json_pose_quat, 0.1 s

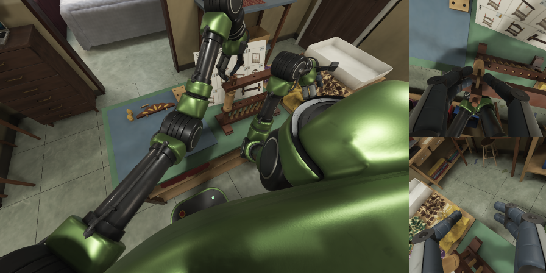R 273 -618 280, -46 -60 -65, -62 75 -25, 58, tips 0 -38 145, 12 37 147, -12 37 147. L 482 -324 313, -2 6 -100, 10 -99 -6, 18, tips 0 18 146, 12 -17 147, -12 -16 146. Base. Head -26 61. Camera 92 -32 673, 43 -21 -88, -43 -90 0
{"right": {"position": [0.273, -0.618, 0.280], "rotation": [0.338, 0.258, -0.871, 0.245], "gripper": 0.058, "thumb": [0.000, -0.038, 0.145], "index": [0.012, 0.037, 0.147], "middle": [-0.012, 0.037, 0.147]}, "left": {"position": [0.482, -0.324, 0.313], "rotation": [0.031, -0.998, -0.048, 0.006], "gripper": 0.018, "thumb": [0.000, 0.018, 0.146], "index": [0.012, -0.017, 0.147], "middle": [-0.012, -0.016, 0.146]}, "base": [0.000, 0.000, 0.000], "head": [-0.449, 1.067]}

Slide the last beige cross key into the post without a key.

{"right": {"rotation": [0.337, 0.258, -0.871, 0.245], "gripper": 0.059, "thumb": [0.000, -0.039, 0.145], "index": [0.012, 0.038, 0.147], "middle": [-0.012, 0.038, 0.147]}, "left": {"position": [0.486, -0.324, 0.313], "thumb": [0.000, 0.019, 0.146], "middle": [-0.012, -0.017, 0.146]}, "head": [-0.447, 1.067]}
